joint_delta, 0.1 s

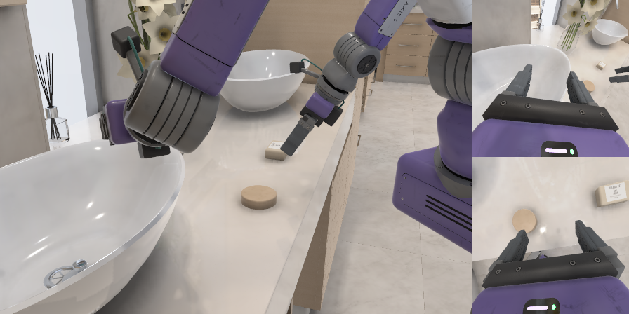R joints -51 61 -18 105 129 3 48, 442 182 117, 37 35 -86, 69 -72 0, 94. L joints 90 19 5 111 77 69 34, 263 567 263, 93 -6 -36, -6 -100 3, 70. Torso joints 237. Camera -338 708 465, 83 -41 -38, -44 -90 0

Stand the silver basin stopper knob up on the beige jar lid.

R546461493538591506378500 L474494496504534406547494 T499
